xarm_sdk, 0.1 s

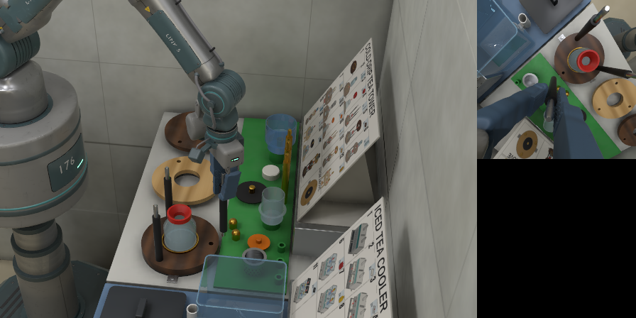R 594 -31 206, 0 -1 -100, -78 63 -1, 16. Base. Camera 1070 -1076 1213, -30 72 -63, 92 40 2
arm.set_servo_cartesian([594.4, -30.7, 206.1, -179.7, -0.1, -128.8])
arm.set_gripper_position(156)
base.move(0.0, 0.0, 0.0)

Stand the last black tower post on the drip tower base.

arm.set_servo_cartesian([566.2, -25.3, 181.9, -180.2, -0.2, -132.3])
arm.set_gripper_position(84)
base.move(0.0, 0.1, 0.0)
